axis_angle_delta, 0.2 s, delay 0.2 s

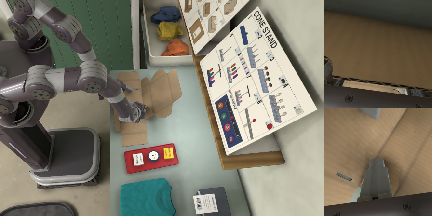R 547 -46 36, 34 55 -77, 39 66 64, 0. L 484 57 21, 65 3 -76, -5 100 0, 80. Base. Camera 509 -706 1075, 11 54 -83, 99 -10 7

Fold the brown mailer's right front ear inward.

right position: -1.9 -7.8 1.3; rotation: 0.24 -0.43 0.87 10.3
left position: -0.1 0.0 -0.8; rotation: -0.02 0.90 -0.44 1.1
base: 0.0 0.0 0.0
